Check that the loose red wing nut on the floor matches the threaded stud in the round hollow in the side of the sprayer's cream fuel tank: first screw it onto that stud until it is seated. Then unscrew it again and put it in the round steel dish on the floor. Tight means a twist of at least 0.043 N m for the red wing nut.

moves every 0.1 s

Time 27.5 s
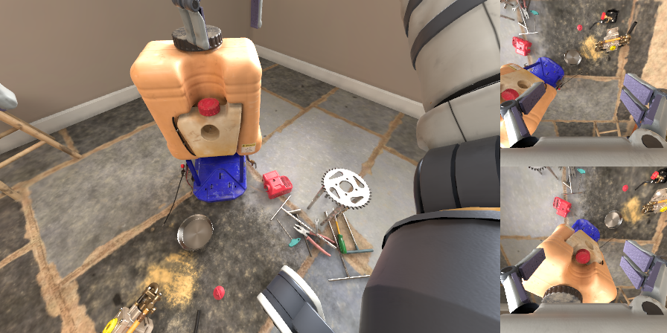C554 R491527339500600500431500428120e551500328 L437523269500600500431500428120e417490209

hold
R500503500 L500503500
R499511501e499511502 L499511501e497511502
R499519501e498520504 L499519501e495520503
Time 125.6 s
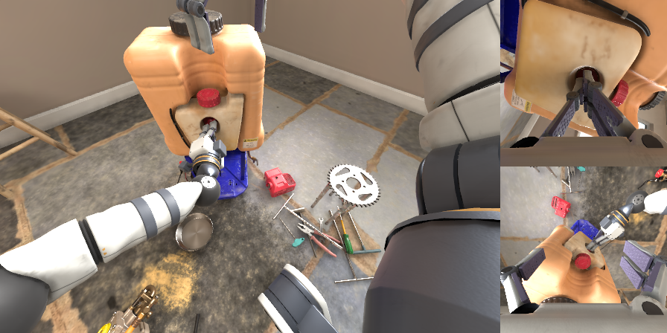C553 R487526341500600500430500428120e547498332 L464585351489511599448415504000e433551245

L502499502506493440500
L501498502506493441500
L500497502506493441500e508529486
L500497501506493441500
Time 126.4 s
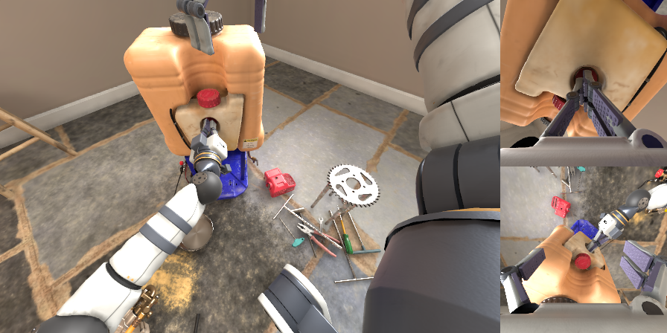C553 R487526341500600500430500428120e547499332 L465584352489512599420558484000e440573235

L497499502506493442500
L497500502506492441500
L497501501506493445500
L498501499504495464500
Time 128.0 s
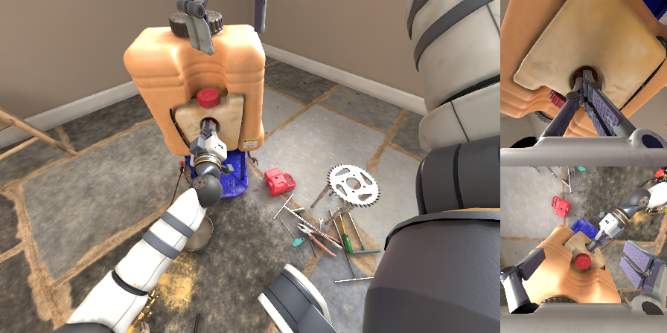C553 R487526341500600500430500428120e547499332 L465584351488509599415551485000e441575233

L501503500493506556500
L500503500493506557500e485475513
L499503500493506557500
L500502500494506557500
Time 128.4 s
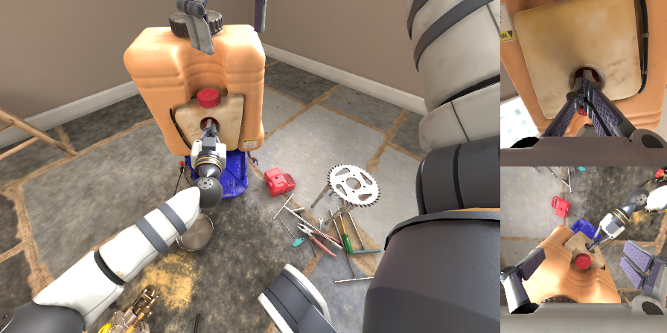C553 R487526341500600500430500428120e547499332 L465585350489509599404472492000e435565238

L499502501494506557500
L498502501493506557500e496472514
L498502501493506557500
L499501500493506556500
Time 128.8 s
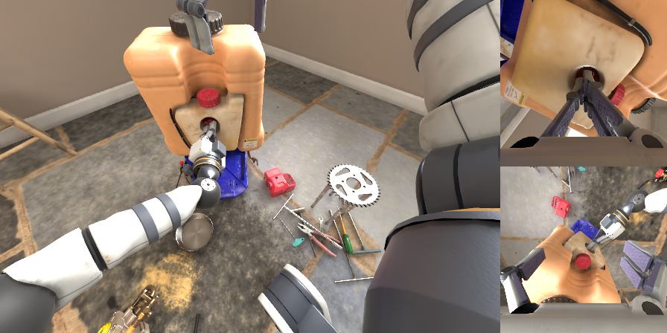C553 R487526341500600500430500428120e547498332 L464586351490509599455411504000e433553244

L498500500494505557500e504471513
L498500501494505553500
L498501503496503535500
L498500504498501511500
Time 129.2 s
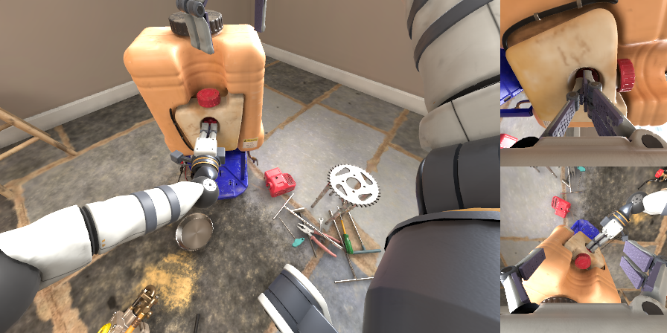C553 R487526341500600500430500428120e547498332 L463586351490509599514402511000e435543249

L501500503501498479500
L502500502504495456500e495523490
L503499502506494443500
L503498502506494441500
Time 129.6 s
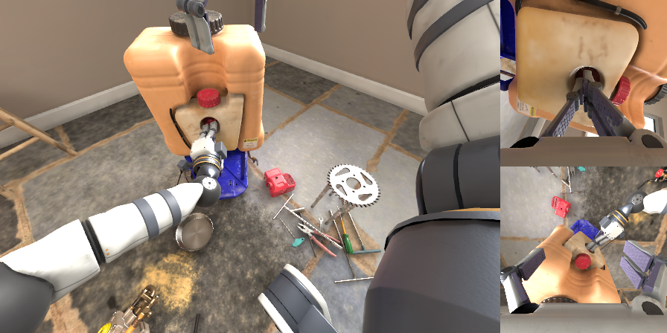C553 R487526341500600500430500428120e547499332 L464586351489510599457410504000e434550246

L502498501506494440500e500530486
L502499501506494441500
L501498502507494441500
L500498502506494441500e508528487
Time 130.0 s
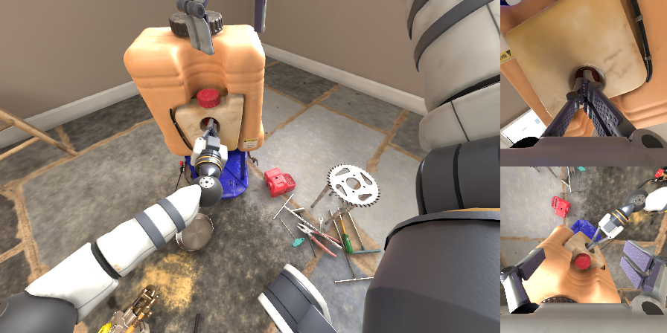C553 R487526341500600500430500428120e547499332 L465585351489510599405470492000e434561241

L499497502506494440500
L498497502506493441500
L498498502506493442500e517525488
L497498502506494441500
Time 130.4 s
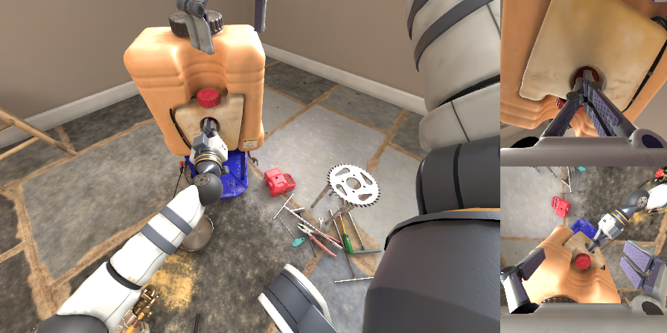C553 R487526341500600500430500428120e547499332 L465584351489510599414549485000e439572236

L497498502506494440500e523524488
L497499502506494441500
L497500502506493441500
L497500501506494445500
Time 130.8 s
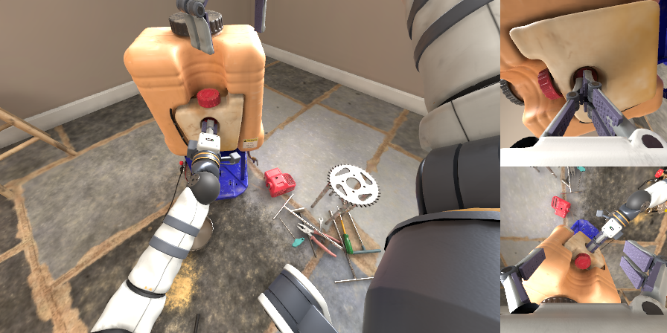C553 R487526341500600500430500428120e547499332 L464583352489511599478597487000e448580231

L498500499504496463500
L499501497e501503497
hold
hold
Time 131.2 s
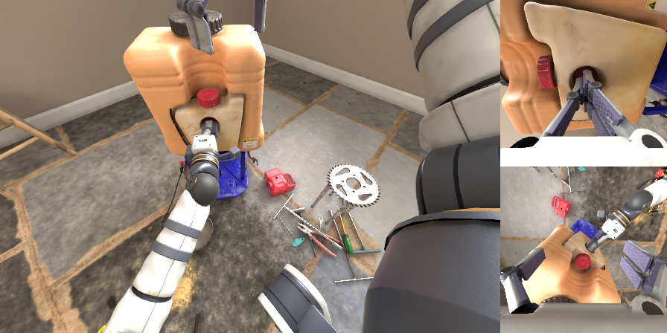C553 R487526341500600500430500428120e547498332 L463583351489511599500599489000e451582229

hold
L500500500
hold
L501500500499501512500
L502500500498503533500
L502501500496505550500
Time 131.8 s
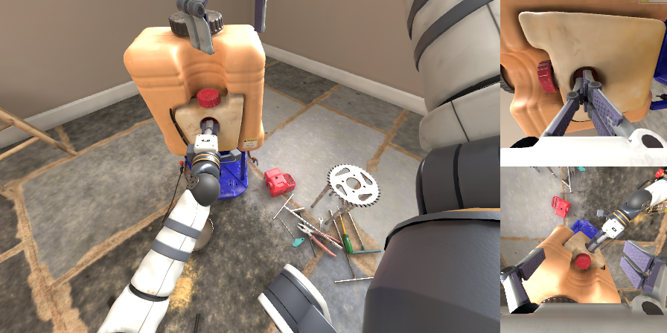C553 R487526341500600500430500428120e547498332 L464583351489510599480597488000e448581230

L502502500495506557500e476482510
L501502499494505557500
L502502500494505557500
L501502500494505557500e483476513
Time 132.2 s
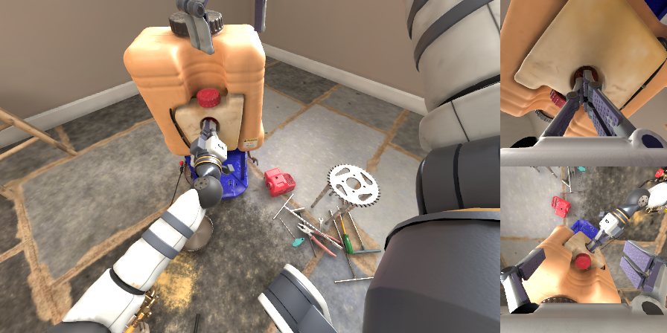C553 R487526341500600500430500428120e547498332 L465584350488508599416552486000e439573234

L500503500493505558500
L500503500493505557500
L500502500493505557500e491474513
L499502500494505557500
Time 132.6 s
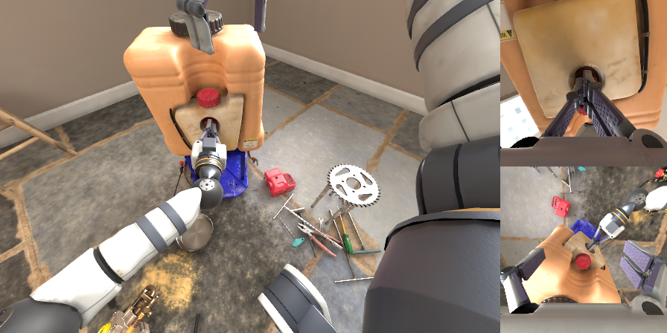C553 R487526341500600500430500428120e547498332 L465585350489508599404472491000e434562240

L499502500494505557500
L498502501493505557500
L498502501493505557500e501472514
L497501501493505557500
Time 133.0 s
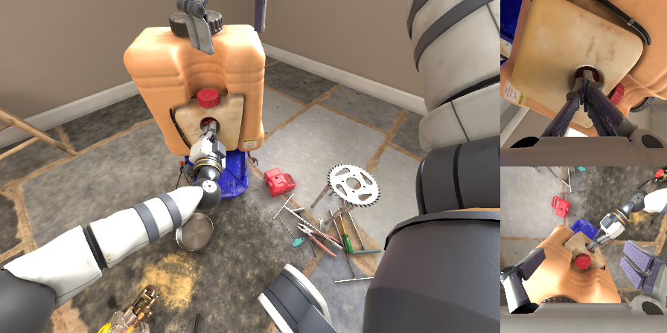C553 R487526341500600500430500428120e547499332 L464586350490508599455411502000e433551245

L498501500494505557500
L498500502495504545500
L498500504497501523500
L500500504500499494500e501506499
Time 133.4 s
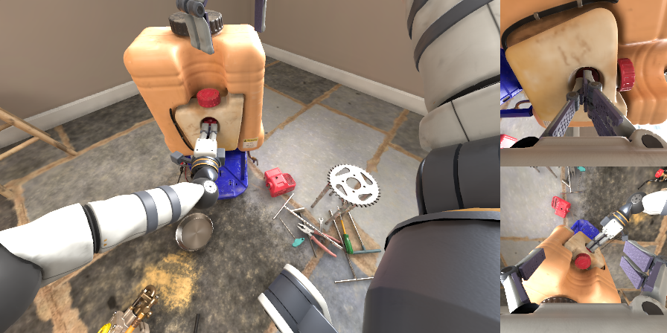C553 R487526341500600500430500428120e547498332 L463586351490508599514401509000e436542250

L502500502503497466500e495519492
L503499502505496449500
L503499502506495442500
L503498502506495440500e498530487
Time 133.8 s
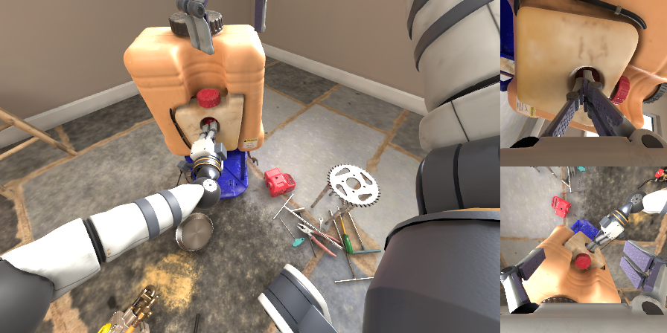C553 R487526341500600500430500428120e547499332 L464586351489508599457410502000e434551246

L502498502506495440500
L502498502506495441500
L501498502506495440500e506528487
L500498502506495441500
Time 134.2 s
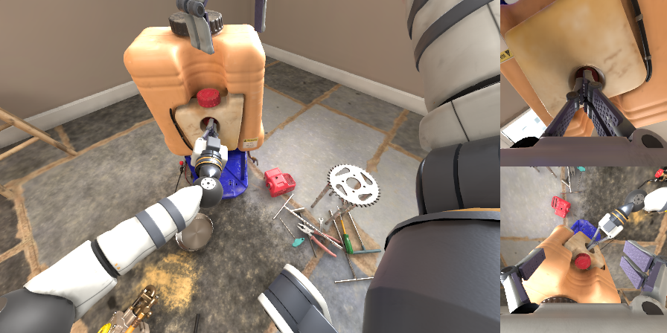C553 R487526341500600500430500428120e547498332 L465585351489508599405469492000e435562241

L499497502506495440500
L498498502506495441500e514526487
L497498502506495441500
L497499502505494441500
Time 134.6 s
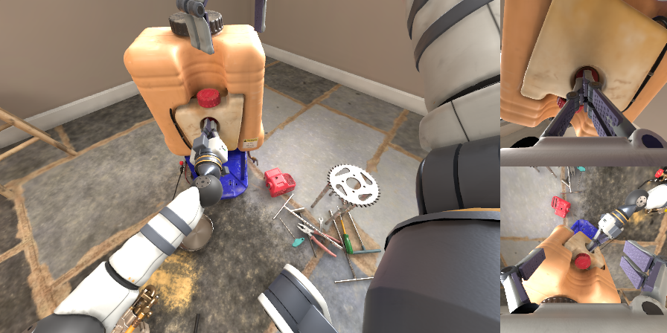C553 R487526341500600500430500428120e547498332 L465584351489508599414549487000e439572235

L497499502505494441500e522522489
L497500502506495440500
L497500502506495441500
L497501502505496453500
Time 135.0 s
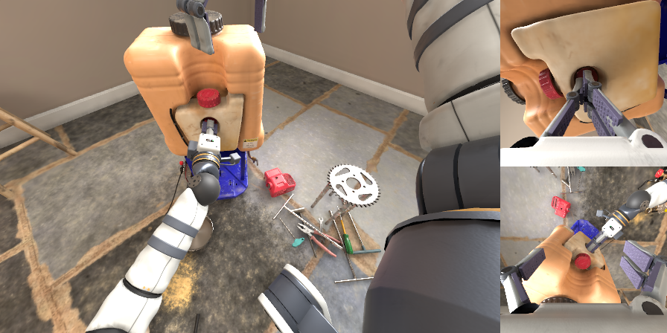C553 R487526341500600500430500428120e547499332 L464583351489509599478597488000e448580231

L498501502503497474500
hold
hold
L500501500
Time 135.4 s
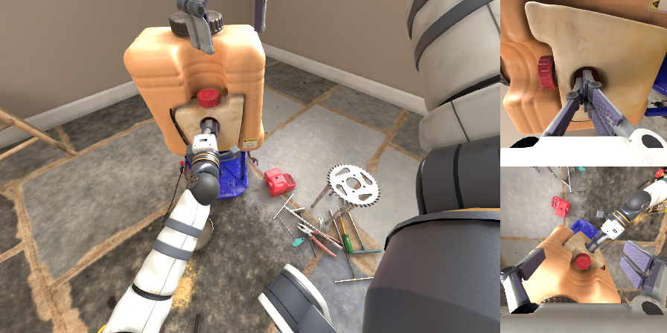C553 R487526341500600500430500428120e547499332 L463583351489509599500600491000e451582230

L500501498500501503500
L501501498498502522500e491497501
L501501498495504543500
L502501499494505554500
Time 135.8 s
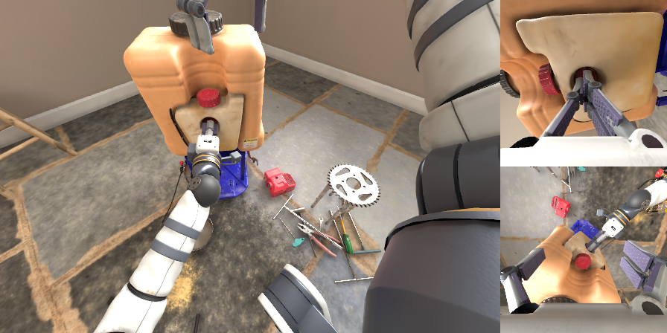C553 R487526341500600500430500428120e547498332 L464583351489509599470595488000e447580230

L501502499494505557500e477480511
L501502500494505557500
L501502500494505557500
L500503500494505557500e484475513
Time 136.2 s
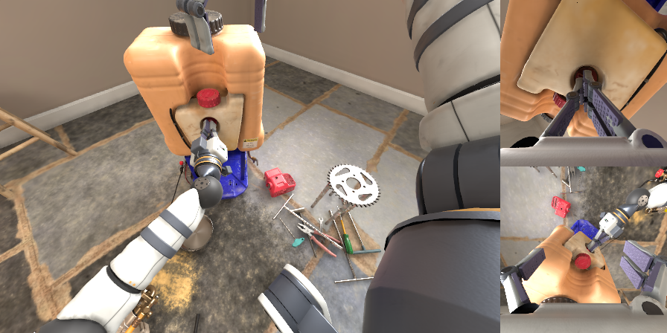C553 R487526341500600500430500428120e547498332 L465584350488508599411543486000e438571235

L500503500494505558500
L500503500493505557500
L500502500493505556500e493474514
L499502501493505557500
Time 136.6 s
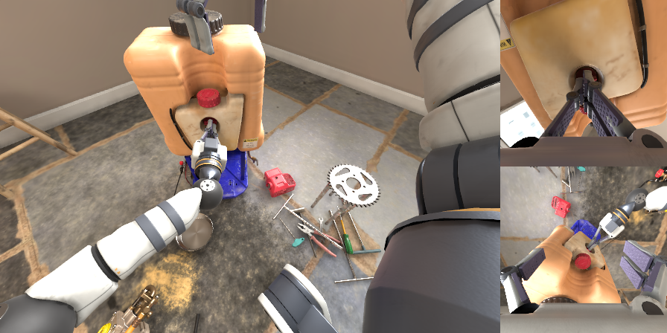C553 R487526341500600500430500428120e547498332 L465585350489508599408463492000e434561240

L499502501494505557500
L498502501494505558500e500473513
L497502500493505558500
L498501500493505557500
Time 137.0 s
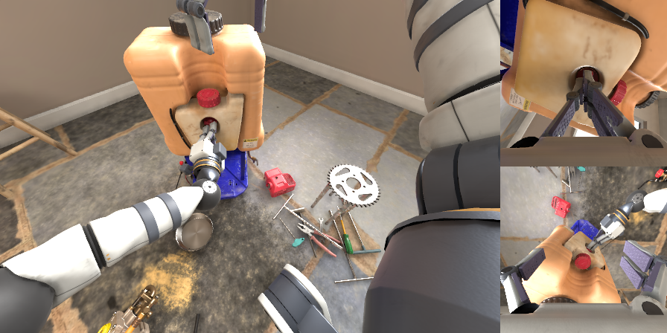C553 R487526341500600500430500428120e547498332 L464586350490507599464407503000e434550246

L498500501494504554500
L498500503496502534500e508485508
L499500504498500510500
L501500503501498479500
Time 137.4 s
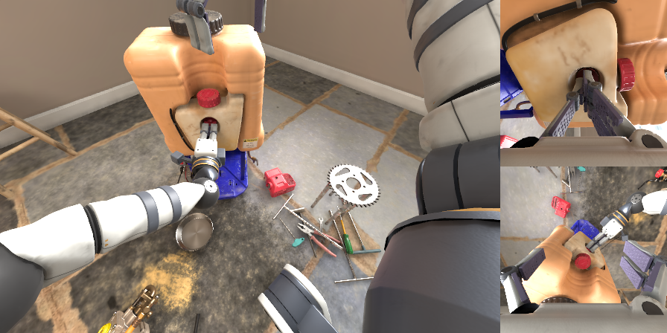C553 R487526341500600500430500428120e547498332 L463586351489508599513401509000e436543249

L503500502504496456500
L503499502506495444500e494528487
L503498502506495441500
L503498502507495441500
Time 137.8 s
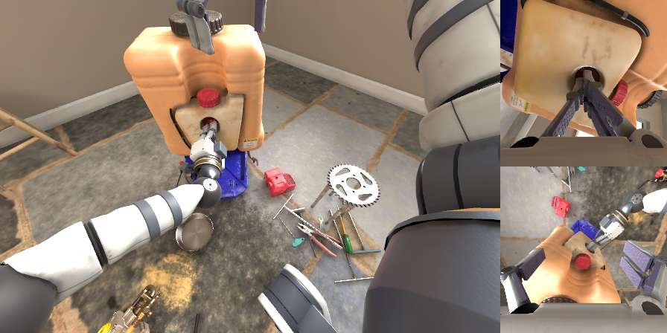C553 R487526341500600500430500428120e547499332 L464586351489509599448415501000e434552245

L502498502507495441500
L501498502506495440500e504530486
L501497502506495441500
L500497502506495441500
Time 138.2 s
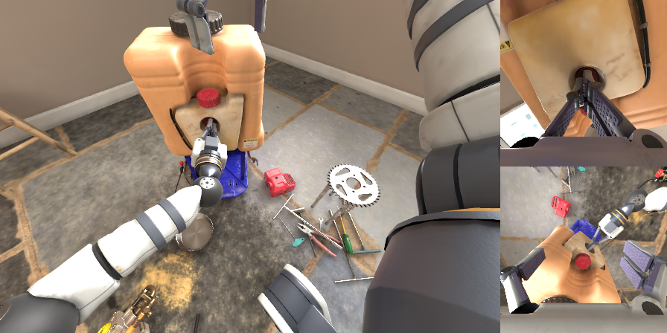C553 R487526341500600500430500428120e547499332 L465585351489509599403480491000e435563240

L499497502506495441500
L498497502506495441500e515526486
L498498502506494440500
L497498502506494440500
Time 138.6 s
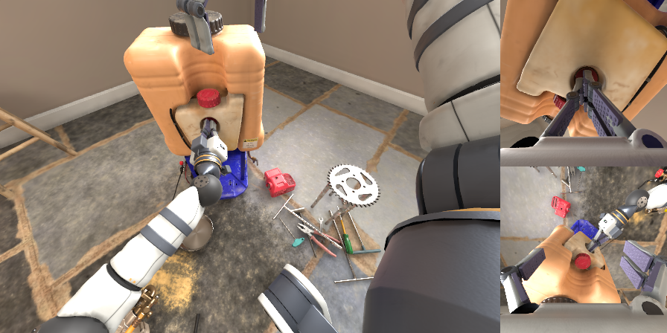C553 R487526341500600500430500428120e547498332 L465584351489509599420558486000e440573235

L497499502506495441500
L497499502507495441500e526521489
L497500501506495444500
L498501499504496464500
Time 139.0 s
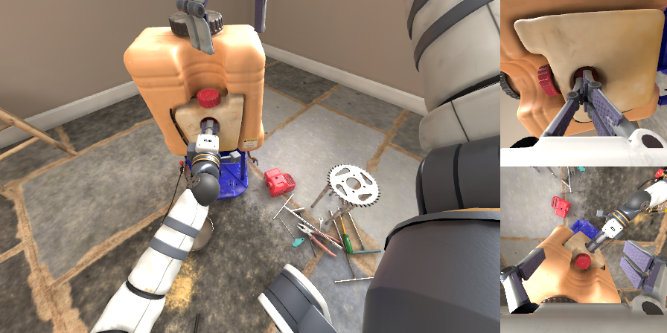C553 R487526341500600500430500428120e547499332 L464583351489509599487599489000e449581230

L499501497502498484500
hold
hold
hold
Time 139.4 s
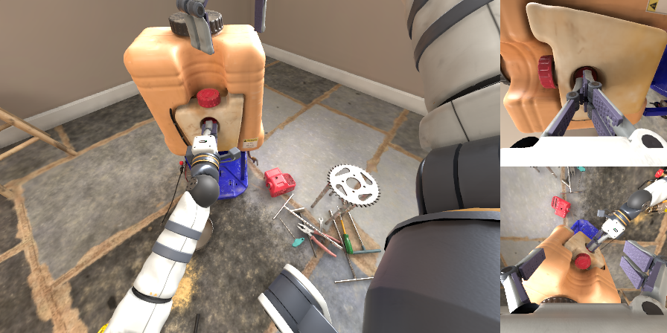C553 R487526341500600500430500428120e547498332 L463583350489509599500600491000e451583229

L501500500497502522500
L502501500495504545500e479487508
L502501500494505557500
L502502499494505558500
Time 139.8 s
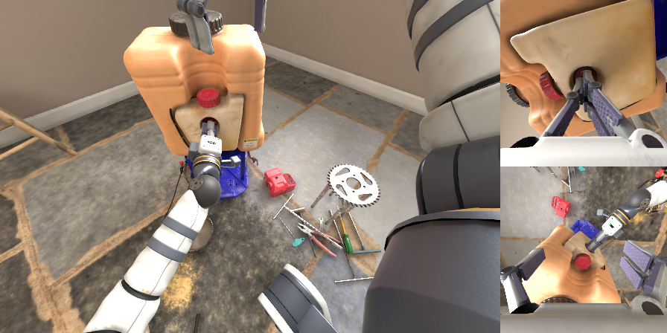C553 R487526341500600500430500428120e547498332 L464584350489509599452587487000e444578231

L501502499494505557500e479478512
L501502500494505558500
L501502501494505557500
L500502500493505557500e487474514
